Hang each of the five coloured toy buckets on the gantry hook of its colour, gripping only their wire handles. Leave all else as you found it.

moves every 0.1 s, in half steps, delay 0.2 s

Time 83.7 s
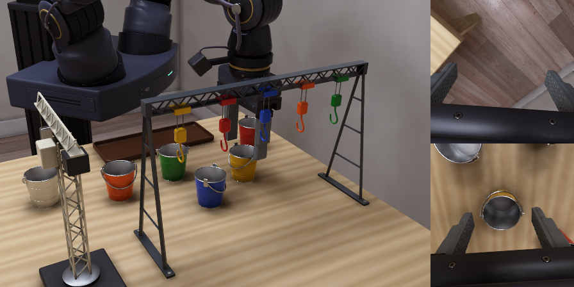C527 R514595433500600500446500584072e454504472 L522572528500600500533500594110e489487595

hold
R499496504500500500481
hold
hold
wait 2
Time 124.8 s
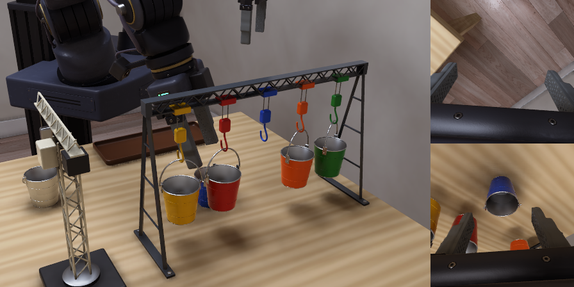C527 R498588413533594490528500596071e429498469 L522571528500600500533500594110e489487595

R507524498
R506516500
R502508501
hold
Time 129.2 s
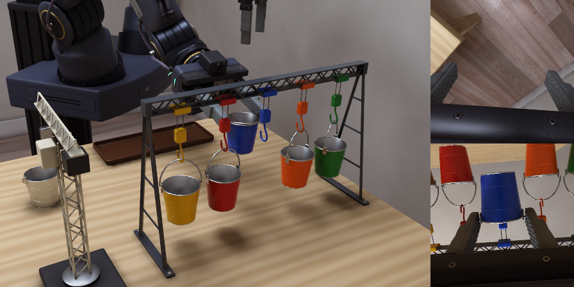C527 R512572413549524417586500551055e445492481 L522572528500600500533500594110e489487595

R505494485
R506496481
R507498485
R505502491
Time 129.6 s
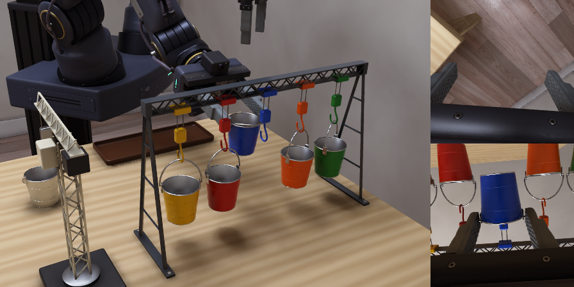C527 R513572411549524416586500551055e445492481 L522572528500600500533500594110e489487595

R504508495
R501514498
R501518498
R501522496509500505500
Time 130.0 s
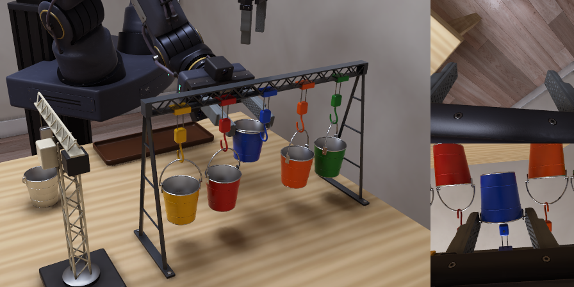C527 R514574408549524417586500551055e447494480 L522572528500600500533500594110e489487595

R504526493520500511500
R505524491523500514497
R506520489525500515500
R506516487525500515500
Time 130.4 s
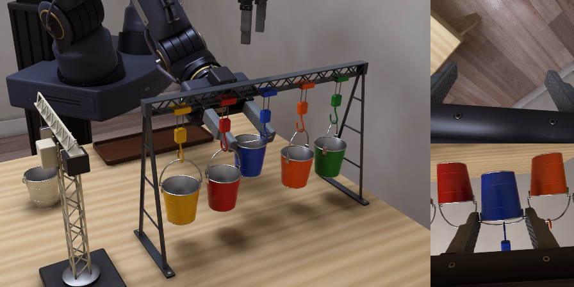C527 R515579407548534419586500551056e449495479 L522572528500600500533500594110e489487595

R508510488523500512500
R506504494515500507500
hold
hold
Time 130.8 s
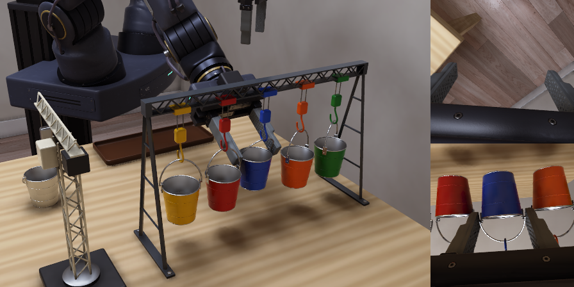C527 R517583404544552427586500551055e450494481 L522572528500600500533500594110e489487595

hold
hold
hold
hold
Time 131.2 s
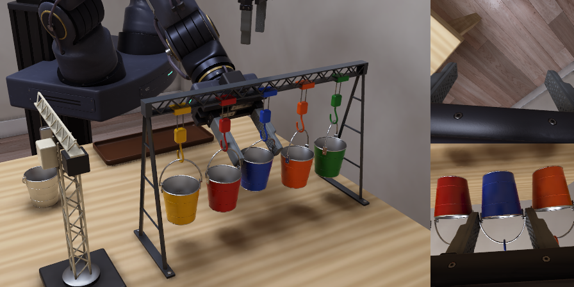C527 R517583404543553427586500551055e451494482 L522572528500600500533500594110e489487595

R499496502500500500504
hold
hold
R497498503
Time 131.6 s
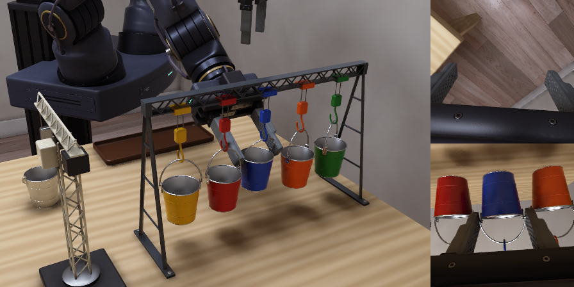C527 R517583404543553427586500551055e451494482 L522572528500600500533500594110e489487595

hold
R494496511
R489494521497500501500
R479488537
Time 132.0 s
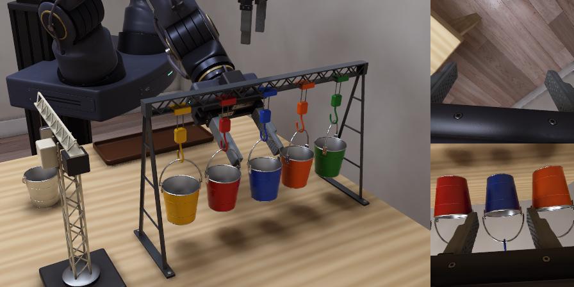C527 R517583404543553427586500551059e451494482 L522572528500600500533500594110e489487595

R471484549500500500530
R466474558
R462466561
R467462554
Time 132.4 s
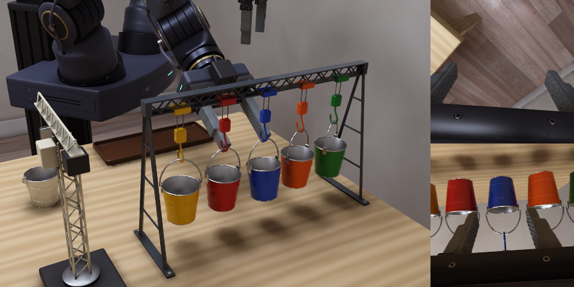C527 R512580412543553427586500551059e447490485 L522572528500600500533500594110e489487595

R475464542
R487476525
R494490511
R499498504
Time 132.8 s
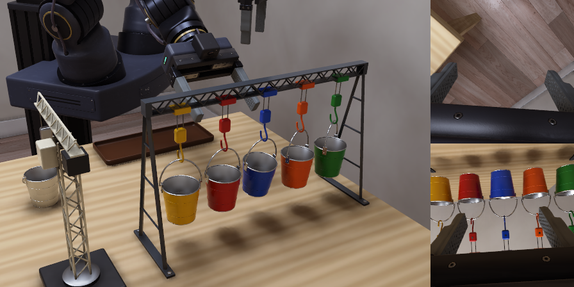C527 R506574422543553427586500551089e436484492 L522571528500600500533500594110e489487595

hold
hold
hold
hold
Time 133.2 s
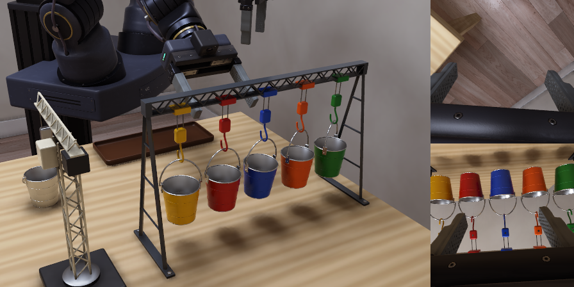C527 R506573423543553427586500551089e435483492 L522572528500600500533500594110e489487594

hold
hold
hold
hold
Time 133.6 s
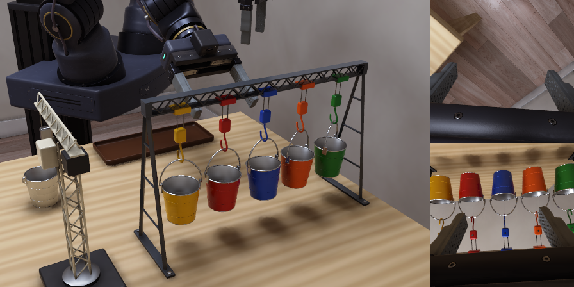C527 R506573423543553427586500551089e435483492 L522572528500600500533500594110e489487594

hold
hold
hold
hold
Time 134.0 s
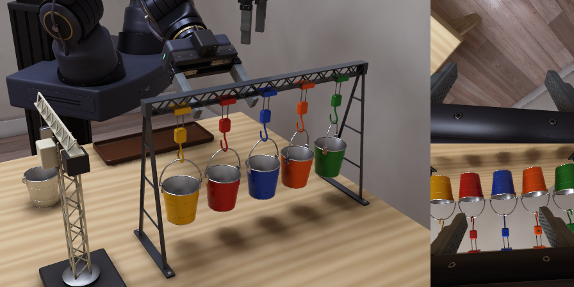C527 R506573423543553427586500551089e435483492 L522572528500600500533500594110e489487595

hold
hold
hold
hold
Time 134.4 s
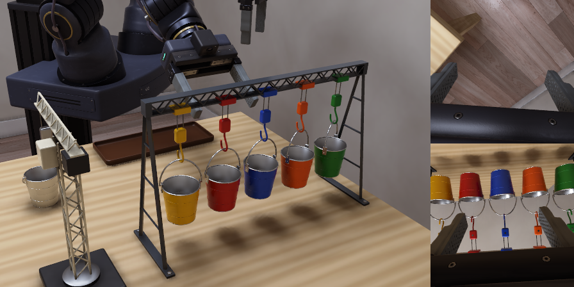C527 R506573423543553427586500551089e435483492 L522572528500600500533500594110e489487594

hold
hold
hold
hold
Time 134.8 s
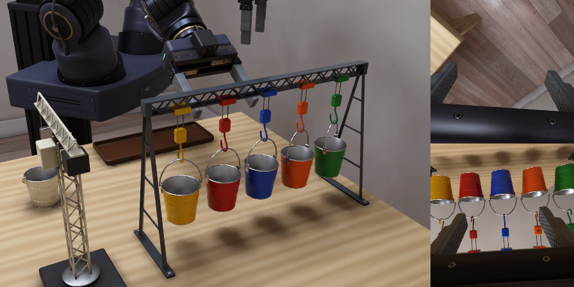C527 R506573423543553427586500551089e435483492 L522572528500600500533500594110e489487594

hold
hold
hold
hold
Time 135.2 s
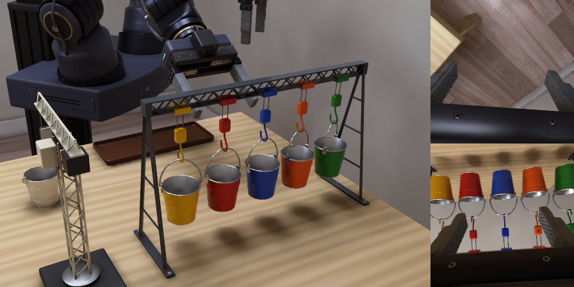C527 R506573423543553427586500551089e435483492 L522572528500600500533500594110e489487594

hold
hold
hold
hold
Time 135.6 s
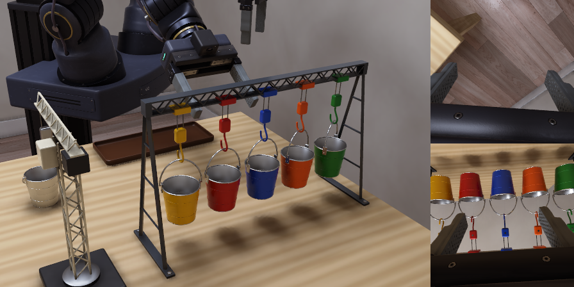C527 R506573423543553427586500551089e435483492 L522572528500600500533500594110e489487594

hold
hold
hold
hold
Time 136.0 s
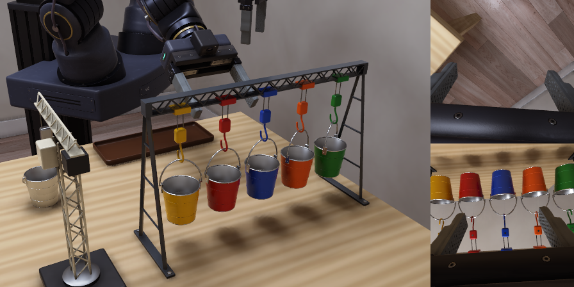C527 R506573423543553427586500551089e435483492 L522572528500600500533500594110e489487594

done
